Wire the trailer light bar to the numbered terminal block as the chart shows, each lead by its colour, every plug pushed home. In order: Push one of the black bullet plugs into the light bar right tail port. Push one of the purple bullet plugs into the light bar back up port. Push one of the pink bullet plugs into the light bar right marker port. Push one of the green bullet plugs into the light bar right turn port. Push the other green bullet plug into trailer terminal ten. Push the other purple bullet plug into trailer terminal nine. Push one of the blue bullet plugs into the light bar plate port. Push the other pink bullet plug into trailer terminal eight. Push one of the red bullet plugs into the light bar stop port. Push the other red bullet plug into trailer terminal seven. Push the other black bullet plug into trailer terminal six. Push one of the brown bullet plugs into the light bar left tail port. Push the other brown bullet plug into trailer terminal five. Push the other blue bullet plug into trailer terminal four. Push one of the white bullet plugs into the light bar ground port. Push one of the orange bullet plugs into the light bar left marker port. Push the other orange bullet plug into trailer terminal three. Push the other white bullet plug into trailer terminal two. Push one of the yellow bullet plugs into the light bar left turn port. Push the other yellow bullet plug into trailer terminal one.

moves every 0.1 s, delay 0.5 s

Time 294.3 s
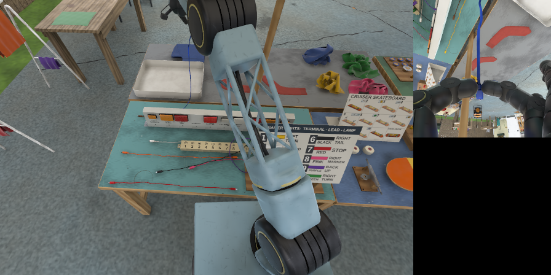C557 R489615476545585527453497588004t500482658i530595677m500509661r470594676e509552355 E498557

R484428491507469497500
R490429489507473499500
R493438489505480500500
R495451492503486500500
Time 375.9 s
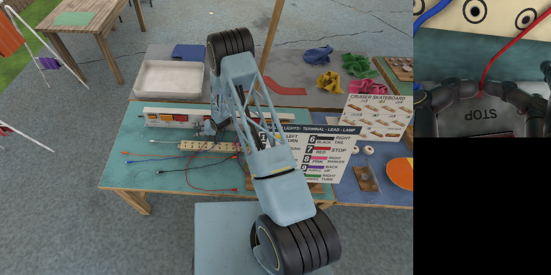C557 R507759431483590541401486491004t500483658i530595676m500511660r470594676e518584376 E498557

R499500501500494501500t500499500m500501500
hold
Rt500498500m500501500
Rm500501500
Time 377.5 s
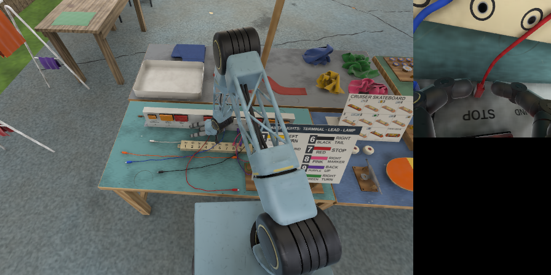C557 R507759431480589540402485484024t500475658i530621660m500523660r470621660e523584377 E498557

R507460482500503499500
R508456476500508499500
R509467462499515499500
R511484449498521499500
R513496440498527498500
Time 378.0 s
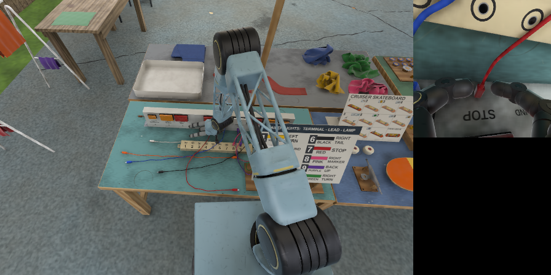C557 R507758430480590540402485484023t500475658i530624657m500522660r470624657e523583377 E498557

R513501438498532498500
R513503437497536498500
R514503437497538498500
R515503438496539497500
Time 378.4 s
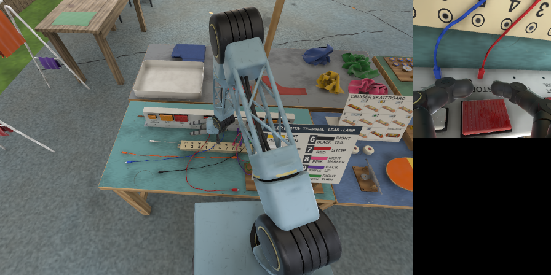C557 R511743420484590542401485495023t500475658i530624657m500522660r470625657e518568369 E498557

R514503437496539498500
R514503437496539499500e467503477
R516503436496538499500e475503482
R517503436496536500500
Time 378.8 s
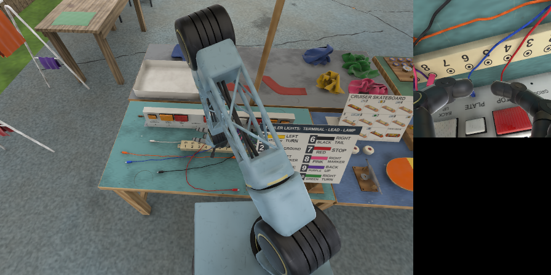C557 R516742396503591541407487536023t500475658i530624657m500522660r470625657e499565359 E498557

R516503435496534500500
R516503439496528500500
R514503446497521500500
R510502463498513500500
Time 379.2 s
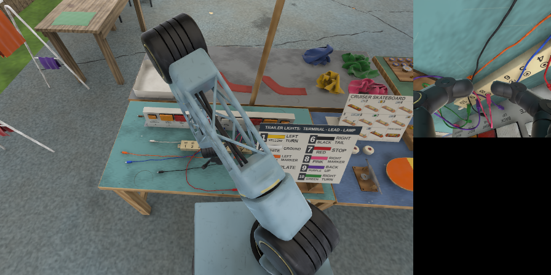C557 R523743371523593530439490578023t500475658i530624657m500522660r470625657e484565349 E498557

R505501482
hold
hold
hold
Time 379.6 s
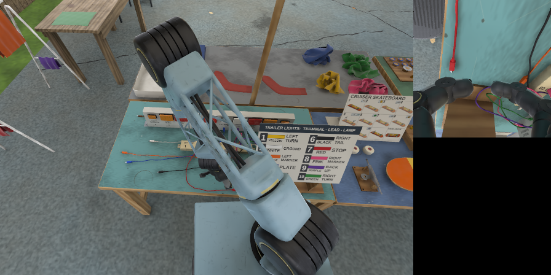C557 R530744346533594513480494598023t500475658i530624657m500522660r470625657e482566348 E498557

hold
R503517500
R505535499500499501500
R507546499500498501500
